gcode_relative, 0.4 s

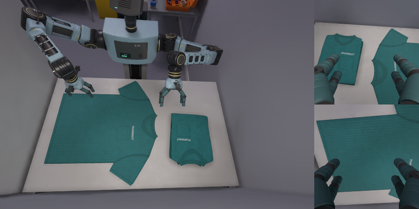R 397 -265 283, 0 0 -100, 6 100 0, 97, tips 19 -56 132, 19 57 132, -19 57 132, -19 -57 132. L 485 227 359, 63 2 -78, 5 -100 2, 98, tips 19 57 131, 19 -57 131, -19 -57 131, -19 57 131. Base. Camera 832 81 1056, -43 9 -90, 2 100 9

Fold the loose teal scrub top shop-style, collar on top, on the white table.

T1 G91 G1 X-5.2 Y-26.2 Z-26.2 A0.2 B0.1 C-10.1 S67.5
T1 M100 (thumb) 0.0 13.7 0.1
T1 M100 (index) 0.0 -12.6 0.2
T1 M100 (middle) 0.0 -12.6 0.2
T1 M100 (ring) 0.0 12.6 0.2
T2 G91 G1 X-13.8 Y-12.5 Z-35.3 A-2.9 B3.6 C9.5 S67.5
T2 M100 (thumb) 0.0 -13.9 0.3
T2 M100 (index) 0.0 13.0 0.4
T2 M100 (middle) 0.0 13.0 0.3
T2 M100 (ring) 0.0 -13.0 0.4
